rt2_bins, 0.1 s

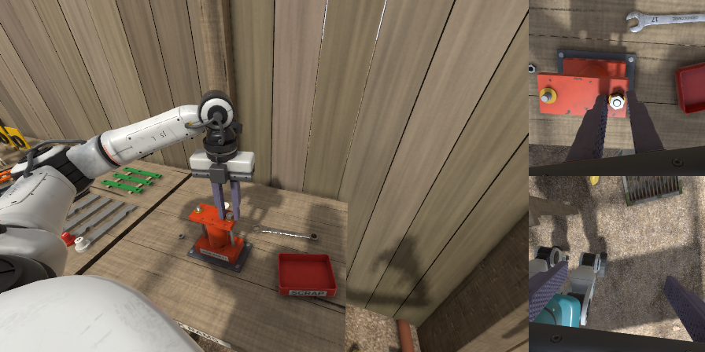R 300 -270 362, 0 0 -100, 0 -100 0, 128. L 384 373 168, -1 -1 -100, 54 -84 0, 26. Base. Camera 138 56 544, 64 53 -56, 64 -77 0

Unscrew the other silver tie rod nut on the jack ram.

0 128 128 128 128 128 128 0 128 128 128 127 127 105 255 128 128 128
